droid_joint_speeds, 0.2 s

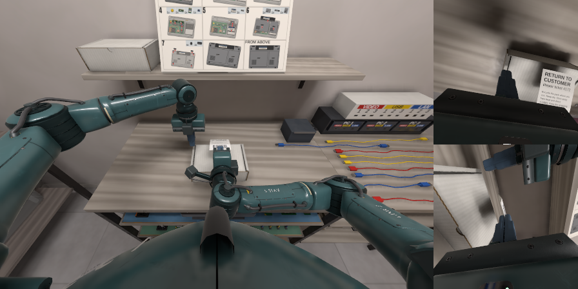R joints 49 19 -88 122 -25 -99 -8, 449 -12 951, 96 2 -26, 26 2 96, 0. L joints 84 24 -88 80 85 -89 56, 524 99 916, -1 0 -100, 1 -100 0, 0. Torso joints 387. Base. Head 0 45. Camera 111 1 1317, 71 0 -71, 0 -100 0

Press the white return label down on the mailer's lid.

[-0.17, -0.02, -0.17, -0.21, -0.23, 0.13, 0.19, 1.00, 0.00, -0.41, -0.05, -0.23, -0.06, 0.07, 0.21, 1.00, -0.005, 0.000, 0.000, 0.00, 0.00, 0.00]
